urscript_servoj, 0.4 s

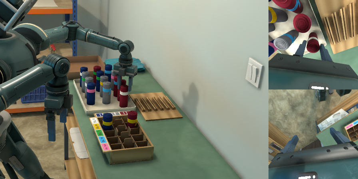R joints 112 74 -88 126 -71 104 -125, 329 -297 281, 0 0 -100, 0 100 0, 110. L joints 80 76 -88 91 88 -82 -92, 438 468 107, 1 0 -100, 96 -28 1, 46. Torso joints 374. Base. Camera 669 -1400 921, -9 91 -40, 99 12 6
servoj([1.9530, 1.2945, -1.5438, 2.2028, -1.2456, 1.8228, -2.1901]) # right
rq_move(0) # right
servoj([1.4009, 1.3279, -1.5332, 1.5827, 1.5306, -1.4336, -1.5985]) # left
rq_move(148) # left
set_torso([0.374])
set_base([0.000, 0.000, 0.0000])

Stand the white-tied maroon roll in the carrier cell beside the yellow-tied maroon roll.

servoj([1.4084, 1.3302, -1.5266, 1.5860, 1.5332, -1.4471, -1.5983]) # left
rq_move(180) # left
